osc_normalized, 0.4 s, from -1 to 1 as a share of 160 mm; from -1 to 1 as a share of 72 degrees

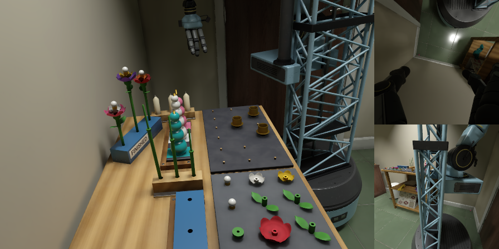R 340 475 930, 0 0 -100, -99 11 0, 129, tips 0 -77 175, 30 125 157, 0 75 179, -30 125 157. Base. Camera -1074 951 1252, 86 -24 -46, -32 -94 -10

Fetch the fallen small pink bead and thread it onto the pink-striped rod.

[-0.003, 0.004, -0.228, 0.000, 0.000, 0.000, -0.70, 0.000, 0.000, 0.000, 0.000, 0.000, 0.000, 0.000, 0.000, 0.000, 0.000, 0.000, 0.000, 0.000, 0.000, 0.000]
